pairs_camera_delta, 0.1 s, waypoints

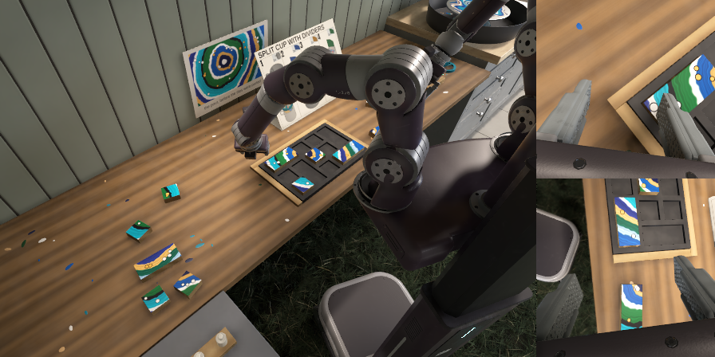R 425 -267 1059, -52 68 52, -68 -70 23, 94. L -44 -92 1098, 5 13 99, 100 7 -6, 68. Base. Camera 844, -1 -67 -74

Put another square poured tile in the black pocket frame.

R: position x=+0 y=+0 z=+0 rotation rx=+0.1 ry=+0.0 rz=+0.0 | L: position x=-28 y=+6 z=-7 rotation rx=-0.1 ry=-9.0 rz=-9.5 | base forward=+0 left=+0 turn_left=+0.0
